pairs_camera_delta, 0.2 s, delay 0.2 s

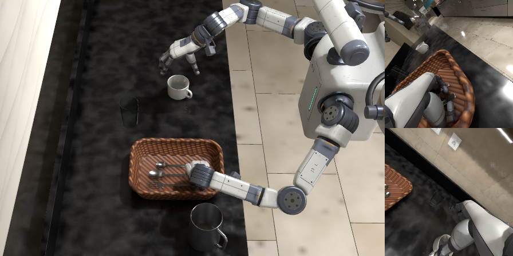R -43 -193 1816, -6 65 75, -100 -2 -6, 96, tips 15 -12 123, 21 106 124, 4 106 125, -13 107 122, -28 104 102. L 28 189 1753, -7 66 75, 2 75 -66, 12, tips 17 -28 106, 17 -66 108, 6 -43 74, -10 -40 66, -22 -39 59. Camera 1457, 6 -65 -75

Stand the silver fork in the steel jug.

R: position x=+0 y=+0 z=+0 | L: position x=-1 y=+6 z=+6 grip=+1 thumb thumb_x=+1 thumb_y=+1 thumb_z=+0 index index_x=+0 index_y=+0 index_z=+0 middle middle_x=+0 middle_y=+0 middle_z=+1 ring ring_x=+0 ring_y=+0 ring_z=-1 little little_x=+0 little_y=+0 little_z=+0
